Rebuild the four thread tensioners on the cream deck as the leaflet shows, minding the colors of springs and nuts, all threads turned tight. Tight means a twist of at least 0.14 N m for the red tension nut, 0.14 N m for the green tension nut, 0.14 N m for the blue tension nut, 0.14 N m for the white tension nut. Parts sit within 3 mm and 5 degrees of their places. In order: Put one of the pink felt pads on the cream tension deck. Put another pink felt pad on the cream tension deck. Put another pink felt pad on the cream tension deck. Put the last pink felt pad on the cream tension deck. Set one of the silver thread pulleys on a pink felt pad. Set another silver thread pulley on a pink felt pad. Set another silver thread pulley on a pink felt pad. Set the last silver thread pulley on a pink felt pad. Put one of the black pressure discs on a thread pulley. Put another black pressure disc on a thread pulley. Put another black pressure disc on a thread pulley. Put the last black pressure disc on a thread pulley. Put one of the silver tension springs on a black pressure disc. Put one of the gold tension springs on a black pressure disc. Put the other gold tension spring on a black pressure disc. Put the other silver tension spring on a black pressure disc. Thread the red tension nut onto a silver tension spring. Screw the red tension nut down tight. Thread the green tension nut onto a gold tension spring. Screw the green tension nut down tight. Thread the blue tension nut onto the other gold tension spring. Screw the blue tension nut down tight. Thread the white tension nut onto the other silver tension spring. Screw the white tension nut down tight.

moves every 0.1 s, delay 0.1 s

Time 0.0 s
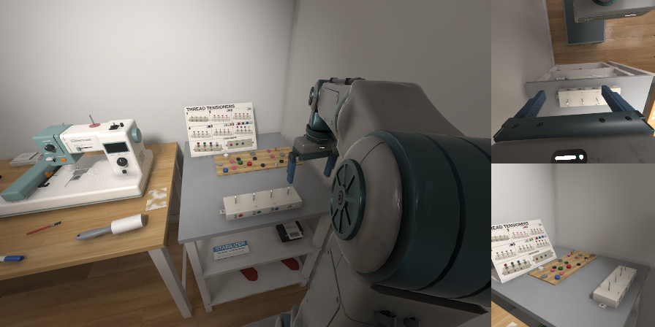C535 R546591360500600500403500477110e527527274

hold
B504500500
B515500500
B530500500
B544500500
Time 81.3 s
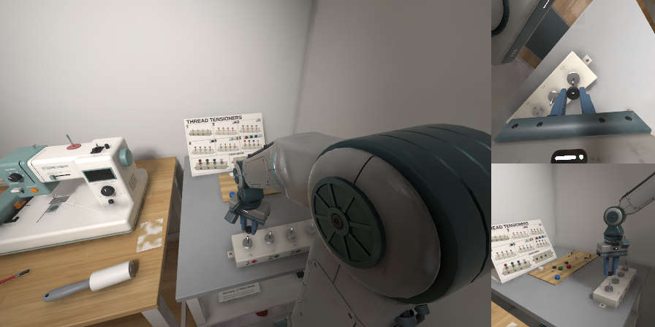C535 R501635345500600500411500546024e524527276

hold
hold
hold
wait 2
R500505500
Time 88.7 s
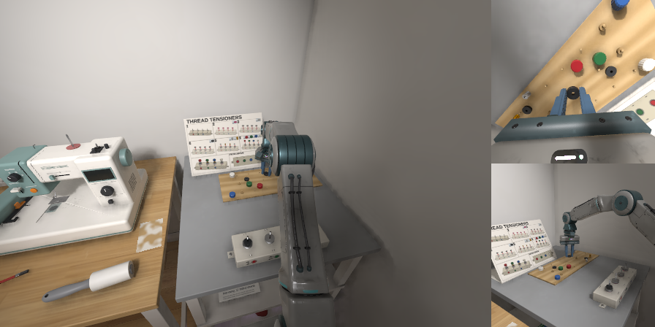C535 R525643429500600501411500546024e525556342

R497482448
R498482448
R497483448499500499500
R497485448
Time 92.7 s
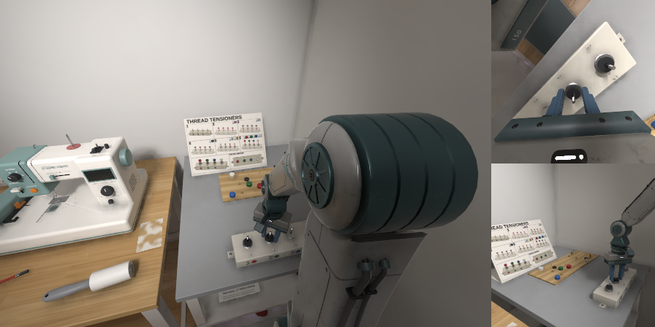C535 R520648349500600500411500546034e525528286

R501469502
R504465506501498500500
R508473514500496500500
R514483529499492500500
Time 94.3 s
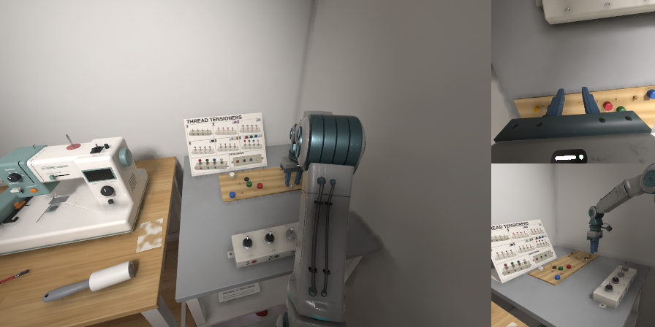C535 R552638409500600499403500474034e535546330

R524517547501483500500
R524519546501483500500
R522520542501484500500
R517522532501489500500
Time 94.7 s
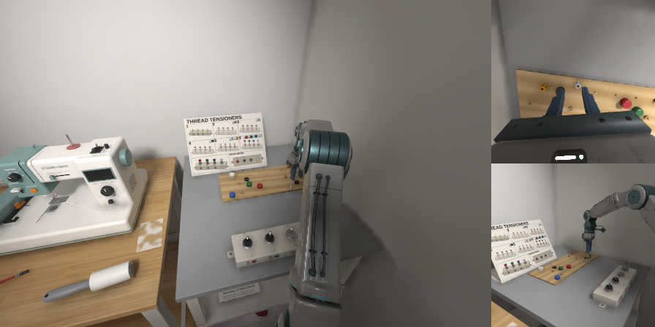C535 R562646428500600499413500451034e543562345

R511521522501494500500
R505514511501497500500
hold
hold
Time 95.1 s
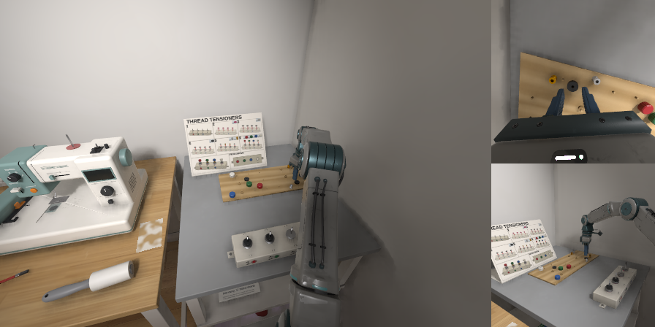C535 R565652434500600500416500446034e545570350

hold
R500500500
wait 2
R500509500
R501517500
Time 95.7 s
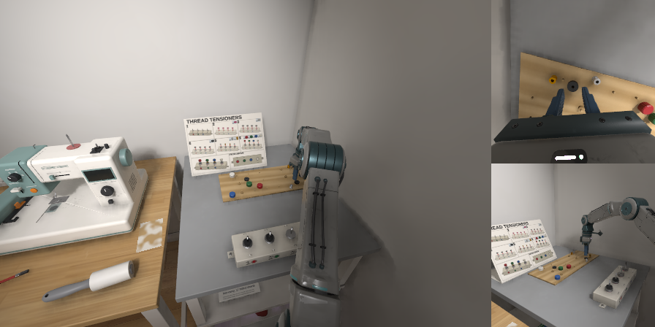C535 R565652434500600500416500446034e545570350

R501520500
R501515500
R500508499
hold
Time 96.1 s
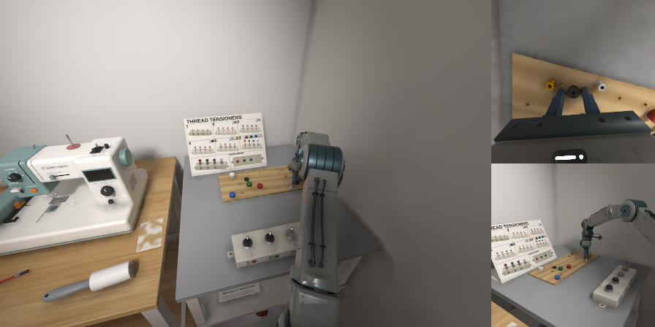C535 R565659433500600500416500446034e546572352

hold
hold
R499500500500500500466
hold
hold
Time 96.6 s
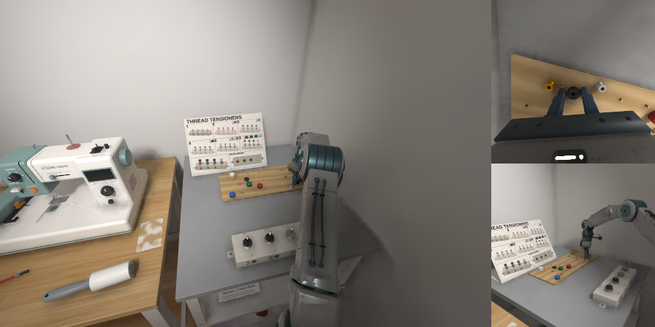C535 R565659433500600500416500446025e546572352

hold
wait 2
R500489500
R500478499
R499470494
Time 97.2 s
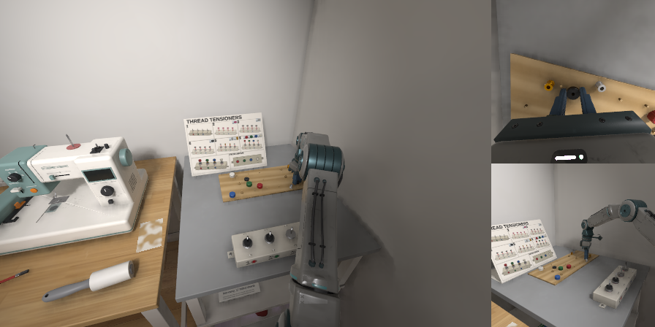C535 R565656433500600500416500446025e546571351

R496470487
R491470473
R487472460
R485475452
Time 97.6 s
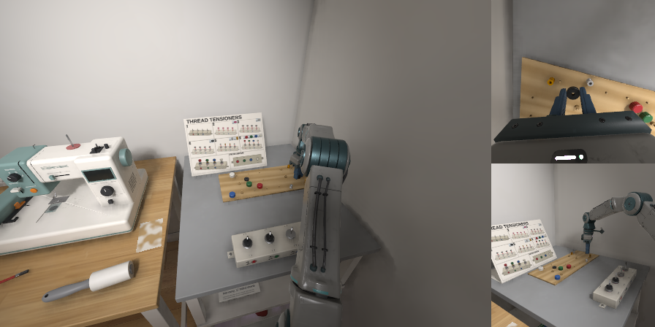C535 R562644426500600500416500446025e543558341

R485478450
R484480449
R484481449
R484483448499500499500
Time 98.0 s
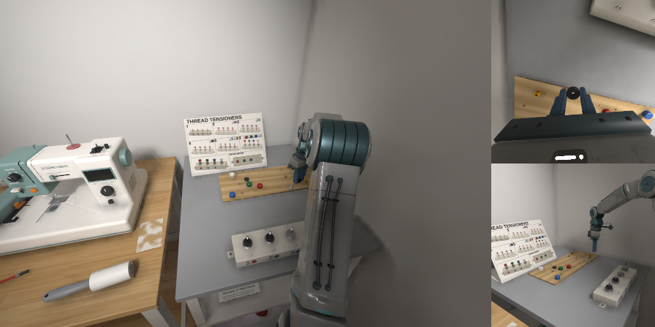C535 R557636408500600501416500446025e539545327

R484487448
R484492447
R484496446
R484499446
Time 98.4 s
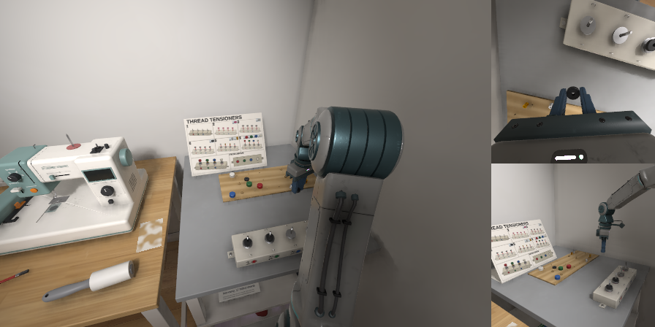C535 R549631384500600501415501447025e533532304

R483499446
R484501448
R485504451
R488511462
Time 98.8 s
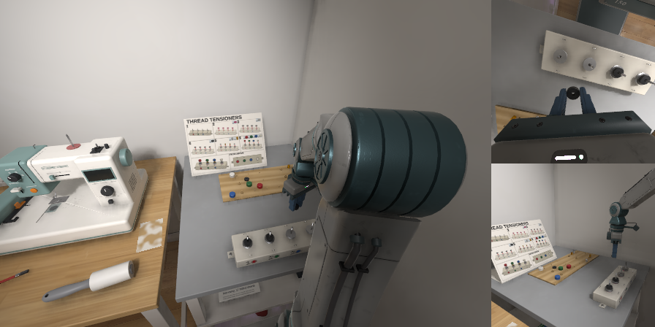C535 R542631362500600501416501447025e528528285

R492514474
R496511487
hold
R500500500
